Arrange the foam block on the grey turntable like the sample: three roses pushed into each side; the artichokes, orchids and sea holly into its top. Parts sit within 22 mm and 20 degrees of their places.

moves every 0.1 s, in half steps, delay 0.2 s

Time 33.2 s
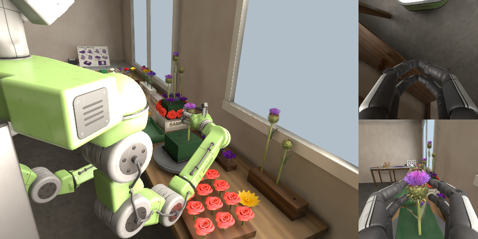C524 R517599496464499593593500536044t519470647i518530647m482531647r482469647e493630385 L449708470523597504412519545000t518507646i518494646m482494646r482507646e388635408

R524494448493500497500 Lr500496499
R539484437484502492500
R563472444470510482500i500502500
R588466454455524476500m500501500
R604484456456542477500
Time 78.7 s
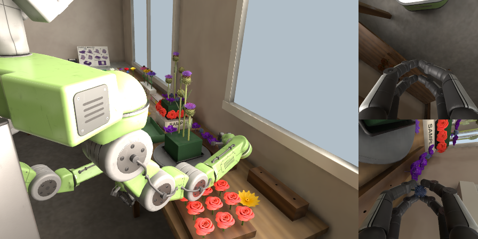C524 R561641510493541591497409541007t518490646i518513647m482510646r482494647e511619398 L450709470523597504412519545000t518507646i518494646m482493646r482506646e388633408

R458412469492498503500t500507497i500488495m500489495r500511495
R451402464491498504500t500508496i500487494m500488494r500512494
R445392461488498504500t500509496i500486494
R442384461488498504500
R439384460488500504500
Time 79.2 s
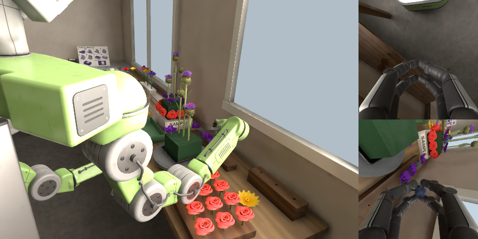C524 R549617502491548587499412548006t518490646i518512646m482509646r482494646e506617395 L450708470523597504412519545000t518507646i518494646m482494645r482506646e388633408

R435384461486500505500
R433384462486500505500
R430386464486500505500e494438522 Lm500503499
R424388466485502503500e489434523 Le501498502
R416394472482504503500
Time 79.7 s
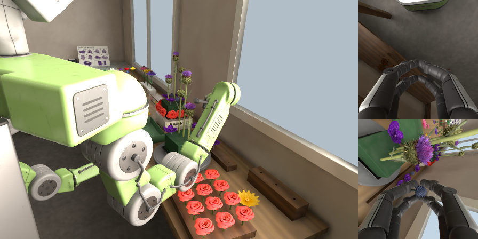C524 R532588491490557581503419558005t518491646i518512646m482509646r482494646e503605397 L449708470523597504412519545000t518507646i518494646m482494645r482506646e388632408

R408408478482508503500
R393444496483518500500
R385492515485526496500
R398550520499534491500t500506497i499488495m499490496r499509496
R420594516517538485500t500505498i499489496m499491497r499508497
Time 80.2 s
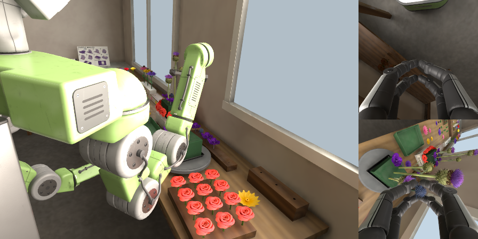C524 R507571489500569573512428568005t518491646i518512646m482509646r482494646e490591404 L450708470523597504412519545000t518507646i518494646m482493646r482506646e388632408

R446622504530536483500i499490496m499492497r499507497
R466630495538534480500t500506498i499489496m499490496r499509497
R485630489541532478500i499489496m499491496r499509497
R496618491541528478500t500507497i499488495m499490495r499510495
R507592510533520481500t500508497i499487495m499489495r499511495e487576428 Le501498502
